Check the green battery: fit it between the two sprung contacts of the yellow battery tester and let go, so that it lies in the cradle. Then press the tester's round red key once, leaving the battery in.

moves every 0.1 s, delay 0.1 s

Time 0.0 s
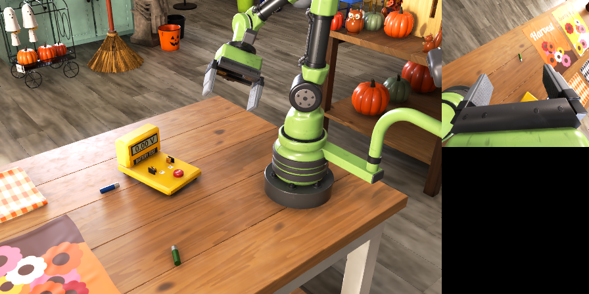C530 R503606487480565427409460489094

hold
R498503498
R496508495500500499500
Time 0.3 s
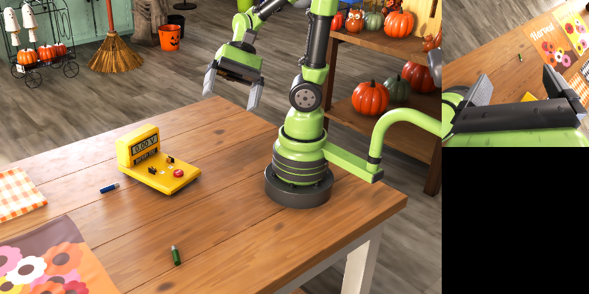C530 R503606487480565427409460489094

R491518489501499498500
R485528482502499496500
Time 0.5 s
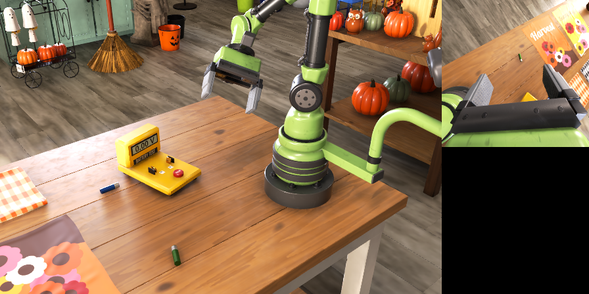C530 R502609485481566427409461488094

R479536476502499494500
R476541473502499492491
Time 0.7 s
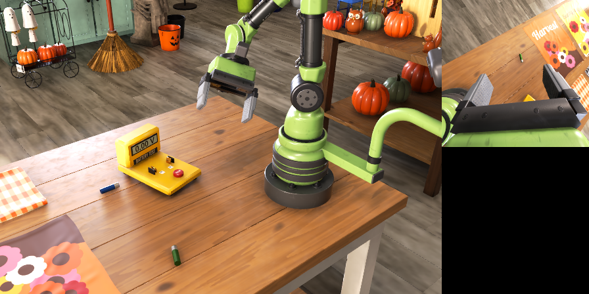C530 R498615481484567428407464487094

R475543473503498491500
R474543472503498491484
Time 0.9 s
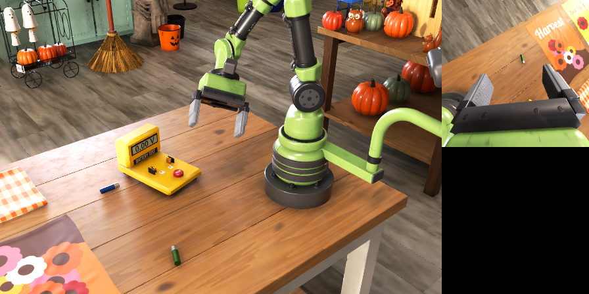C530 R494622476489569429406470485085

R474543471503498491500
R474544471503498490491
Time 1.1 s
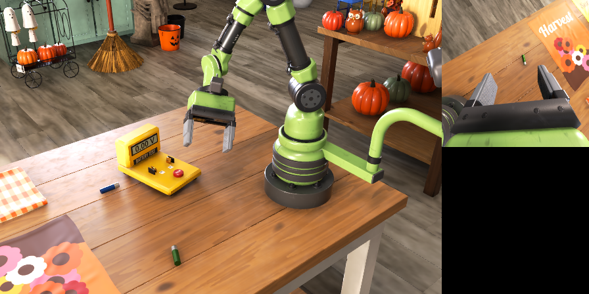C530 R490628472493571430405475484077

R474545471503498489500
R473546470502498489491
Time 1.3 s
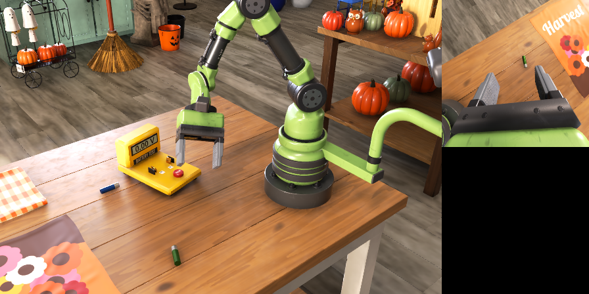C530 R486636467499572431403481482068

R474547470502498490500
R476548470501498491492
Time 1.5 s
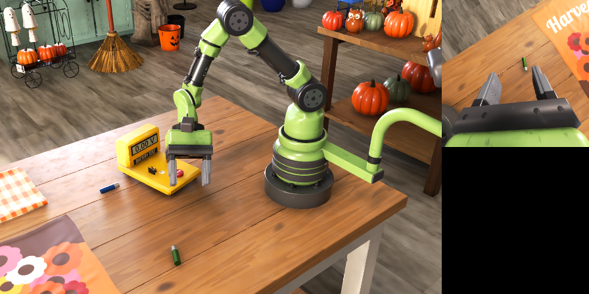C530 R480647460507573432403490480059

R481547473501498492500
R486543477501498494491
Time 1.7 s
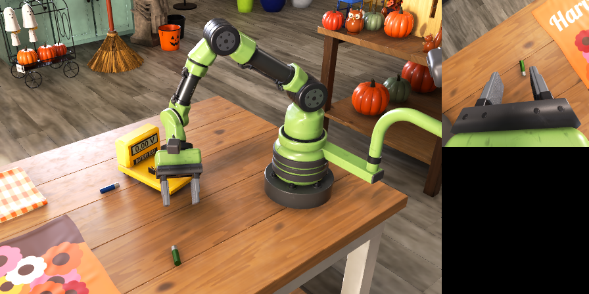C530 R476656455512573433403496478051

R491534483501499496500
R495524489500500498500
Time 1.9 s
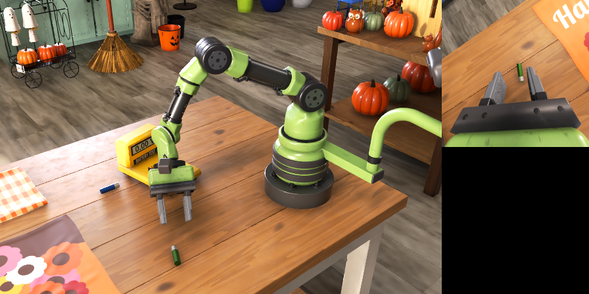C530 R475661452514573434403498477042

R498514494
hold
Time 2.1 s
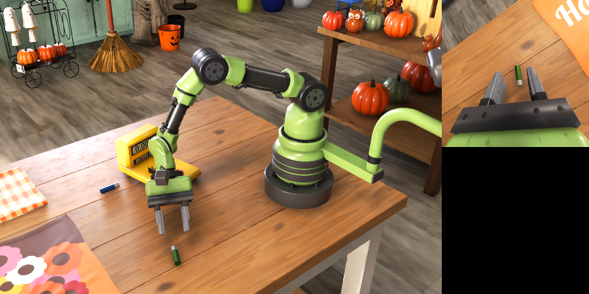C530 R474666450515573434403500477042

R500501499500500500500
R500500500
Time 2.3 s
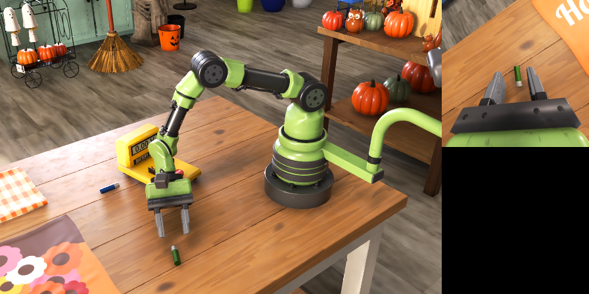C530 R474666450515573433403499477042

hold
hold
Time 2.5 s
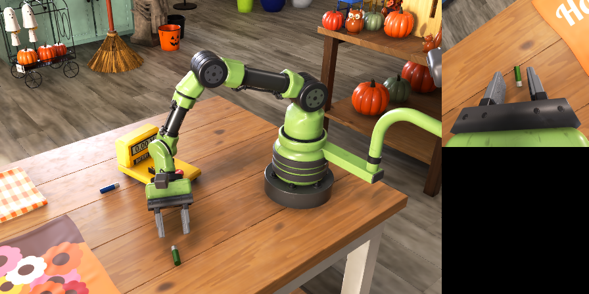C530 R474666450515573434403500477042

hold
R501508495500500499495
R502516491500500499491
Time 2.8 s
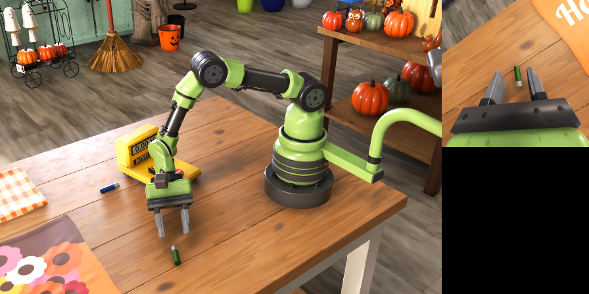C530 R474667449516573434403500477037

R502525489
R502528491500500500495
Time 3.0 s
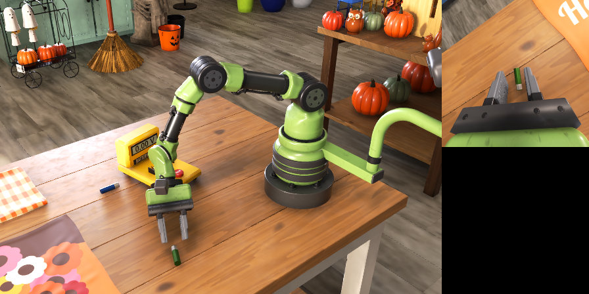C530 R474670448516573434403501477033

R501523495
R500514498
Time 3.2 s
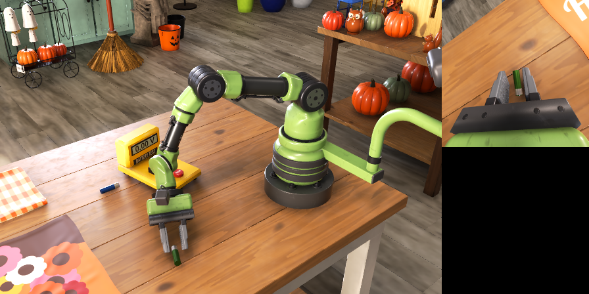C530 R475676446516573434403501477028

hold
hold
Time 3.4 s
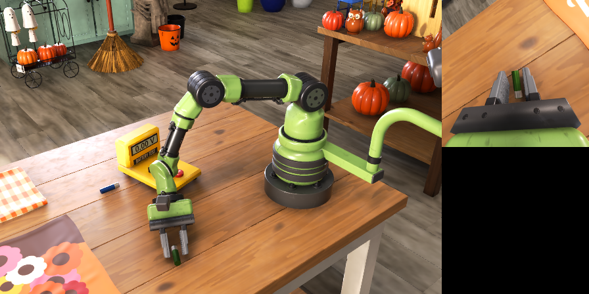C530 R474677446516573434403501477028

hold
R500500500500500500472
hold
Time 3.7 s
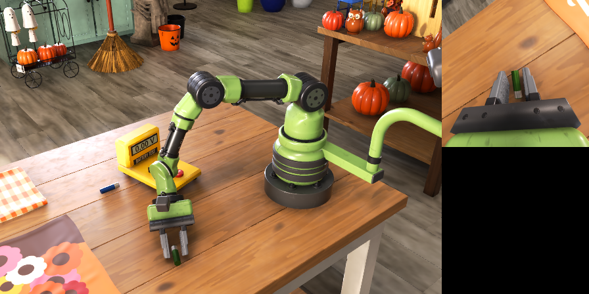C530 R474677446516573434403501477028

hold
hold
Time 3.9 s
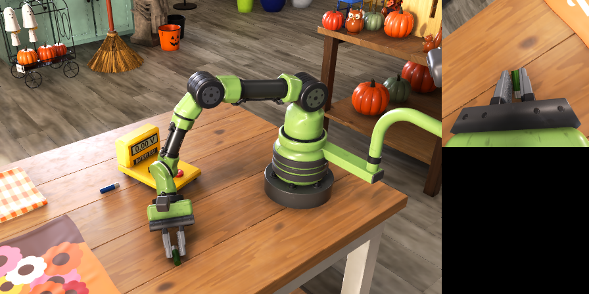C530 R474677446516573434403500477013

hold
hold
R500494501
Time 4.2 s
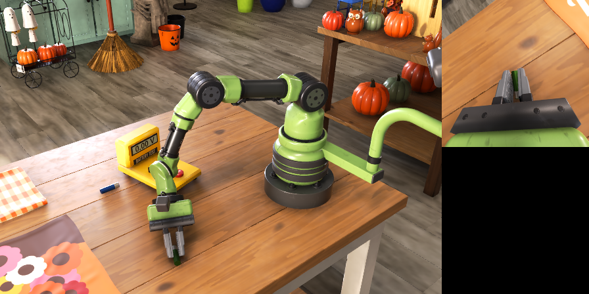C530 R474677446516573434403500477013

R500487503
R498476511500502500500
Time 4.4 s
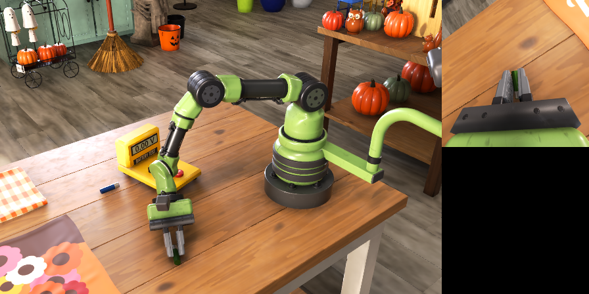C530 R474676446516573434403500477013

R496468520501504500500
R493467533502509500500
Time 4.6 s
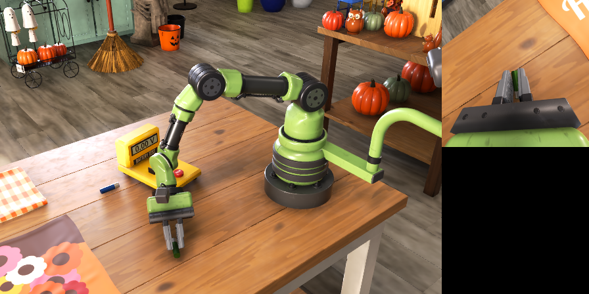C530 R474672448515573433402500478013

R491472543502513500500
R490480548503517500500
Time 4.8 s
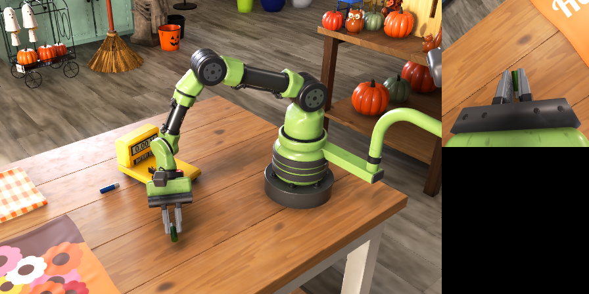C530 R472664457509574433401501487013

R489486548503519500500
R489490548504520500500
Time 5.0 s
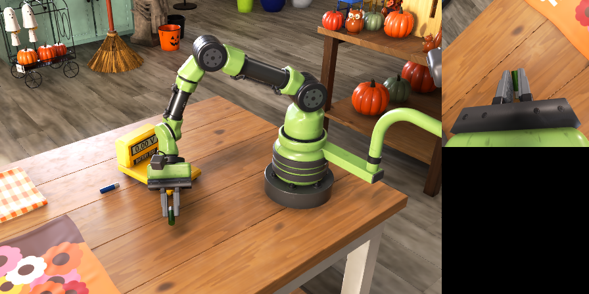C530 R471662463504575434400501495013

R489492548504521500500
R490494549504521500500
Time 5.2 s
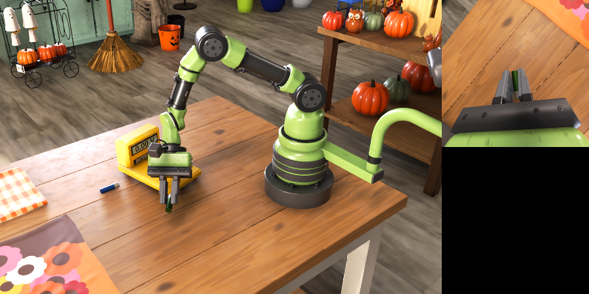C530 R469660472495576435400501508013

R490496549504521500500
R489497549504520499500
